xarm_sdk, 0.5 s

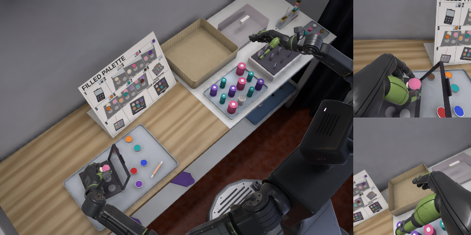R 505 -305 295, 41 75 -52, 86 -51 -7, 96, tips 15 -12 123, 21 106 124, 4 106 125, -13 107 122, -28 104 102. L 557 479 136, 13 -62 -77, -98 -21 0, 14, tips 15 -28 124, 15 -68 125, 6 -45 63, -10 -43 56, -22 -42 50. Base. Camera 72 558 1378, 33 -32 -89, -67 -74 1
right.set_servo_cartesian([504.6, -304.5, 294.7, -172.7, -58.3, 52.9])
right.set_gripper_position(850)
right.move_thumb(14.9, -12.0, 123.1)
right.move_index(21.1, 105.6, 124.2)
right.move_middle(3.9, 106.3, 125.3)
right.move_ring(-12.6, 106.7, 121.6)
right.move_little(-28.2, 104.4, 102.2)
left.set_servo_cartesian([556.9, 479.2, 135.9, 179.7, -39.2, -78.0])
left.set_gripper_position(120)
left.move_thumb(15.1, -27.9, 124.4)
left.move_index(15.4, -68.1, 125.5)
left.move_middle(6.5, -44.7, 62.7)
left.move_ring(-10.5, -42.5, 55.7)
left.move_little(-22.0, -42.1, 50.3)
base.move(0.0, 0.0, 0.0)

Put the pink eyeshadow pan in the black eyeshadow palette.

right.set_servo_cartesian([504.6, -304.6, 294.7, -172.8, -58.4, 53.0])
left.set_servo_cartesian([560.9, 503.0, 60.9, 180.1, -38.9, -78.2])
left.set_gripper_position(0)
left.move_thumb(16.2, -40.2, 121.3)
left.move_index(17.2, -55.1, 122.4)
left.move_middle(6.5, -44.2, 63.0)
left.move_ring(-10.7, -42.8, 55.5)
left.move_little(-21.6, -42.1, 50.3)
base.move(0.0, 0.2, 0.0)
